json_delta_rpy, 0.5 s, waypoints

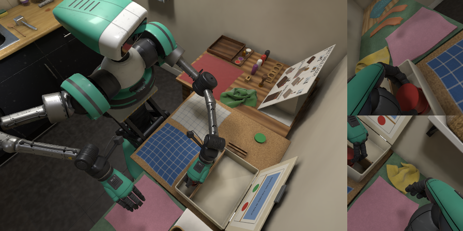R 375 -327 202, -1 0 -100, 100 0 -1, 96, tips 15 -12 123, 21 106 124, 4 106 125, -13 107 122, -28 104 102. L 507 -111 72, 1 1 -100, 0 100 1, 47, tips 15 -17 124, 23 -79 125, 6 -79 125, -10 -43 56, -22 -41 51. Base. Camera 632 -310 926, -39 38 -84, 76 64 -7

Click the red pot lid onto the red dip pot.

{"right": {"position": {"x": -0.2, "y": 0.4, "z": 0.1}, "thumb": {"thumb_x": -0.1, "thumb_y": 0.1, "thumb_z": 0.0}, "index": {"index_x": 0.0, "index_y": -0.1, "index_z": 0.0}, "middle": {"middle_x": 0.0, "middle_y": -0.1, "middle_z": 0.0}, "ring": {"ring_x": 0.0, "ring_y": -0.1, "ring_z": 0.0}, "little": {"little_x": 0.0, "little_y": -0.1, "little_z": 0.1}}, "left": {"position": {"x": -0.5, "y": 0.8, "z": -19.3}, "rotation": {"roll": 0.2, "pitch": 0.0, "yaw": 0.0}, "grip": 0.33, "thumb": {"thumb_x": 1.7, "thumb_y": -30.2, "thumb_z": -8.0}, "index": {"index_x": -1.4, "index_y": 14.3, "index_z": -2.0}, "middle": {"middle_x": 0.0, "middle_y": 16.7, "middle_z": -4.1}, "ring": {"ring_x": -0.1, "ring_y": -0.3, "ring_z": -0.3}, "little": {"little_x": 0.6, "little_y": 0.9, "little_z": 0.7}}, "base": {"forward": 0.0, "left": 0.1, "turn_left": 0.0}}
